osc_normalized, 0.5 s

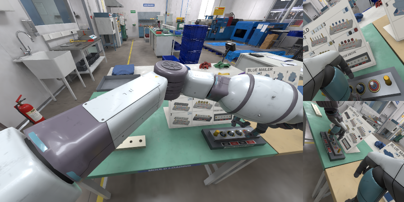R 777 -587 1033, 0 1 -100, 35 94 1, 45, tips 21 13 153, 21 103 155, 9 54 93. L 696 -244 934, 1 -1 -100, -68 -74 0, 30, tips 21 -24 153, 22 -94 155, 9 -54 87. Base. Head 26 39. Camera 222 36 1373, 70 33 -64, 43 -90 0

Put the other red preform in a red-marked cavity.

[0.000, 0.000, 0.000, 0.000, 0.000, 0.000, 0.24, 0.000, 0.000, 0.000, 0.000, 0.000, 0.000, 0.000, 0.000, 0.000, -0.288, 0.551, 0.203, 0.003, 0.000, -0.387, 0.50, 0.000, 0.000, 0.000, 0.000, 0.000, 0.000, -0.003, -0.002, 0.011, 0.000, 0.000, 0.000, 0.000, 0.000]
